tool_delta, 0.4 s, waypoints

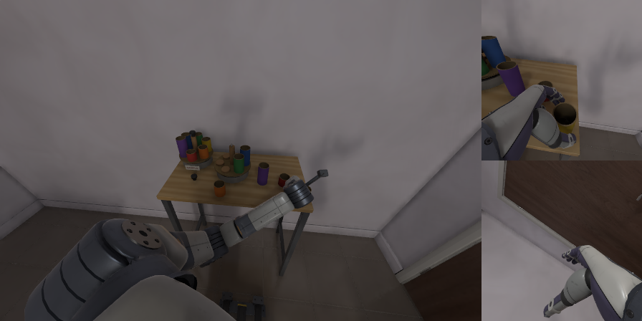R 502 176 123, 22 -11 97, 97 -5 -22, 96, tips 15 -12 123, 21 106 124, 4 106 125, -13 107 122, -28 104 102. L 275 528 481, 60 78 20, 32 0 -95, 68, tips 16 -5 125, 24 -88 126, 7 -88 125, -10 -40 66, -21 -39 60. Head 41 37. Camera 588, 0 60 80, 100 0 0

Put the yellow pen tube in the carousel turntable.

R500500500 L499500500500500500491t499495500i499504500m500505500l500500500
